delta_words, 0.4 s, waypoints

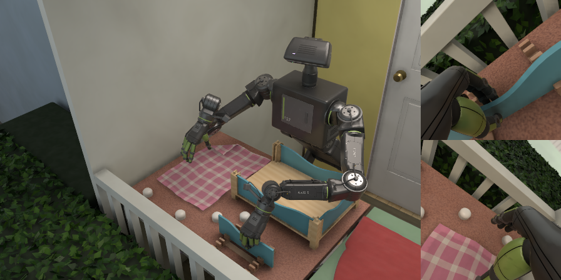R -113 1061 1405, 0 100 0, -72 0 -70, 96, tips 15 -12 123, 21 106 124, 4 106 125, -13 107 122, -28 104 102. L 72 1218 1048, 1 100 0, 71 0 71, 12, tips 15 -32 124, 24 -60 126, 6 -59 125, -10 -40 65, -21 -39 59. Base. Camera 1281, -4 58 82, 100 6 0

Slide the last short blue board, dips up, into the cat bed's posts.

R right 0 L down 3 tipaway 0 close 12t500493500i500504500m500502499r500500501l500500500 B500500500
